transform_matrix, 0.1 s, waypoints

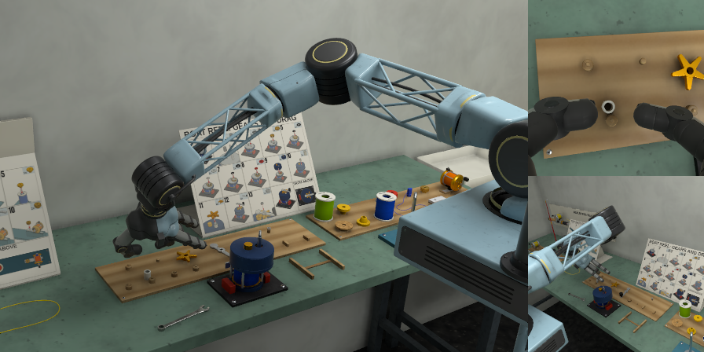R 776 359 83, 47 -21 -86, -27 -96 9, 31, tips 0 -28 158, 30 125 157, 0 26 160, -30 124 158. Base. Camera -475 1153 926, 68 -62 -40, -65 -75 7
matrix: 0.842 -0.271 0.467 0.776 -0.189 -0.958 -0.215 0.359 0.505 0.093 -0.858 0.083; gripper: 0.031; thumb: 0.000 -0.028 0.158; index: 0.030 0.125 0.157; middle: 0.000 0.026 0.160; ring: -0.030 0.124 0.158
base: 0.000 0.000 0.000

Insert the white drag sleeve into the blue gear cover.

matrix: 0.842 -0.273 0.466 0.777 -0.191 -0.958 -0.216 0.360 0.505 0.093 -0.858 0.075; gripper: 0.030; ring: -0.030 0.125 0.157
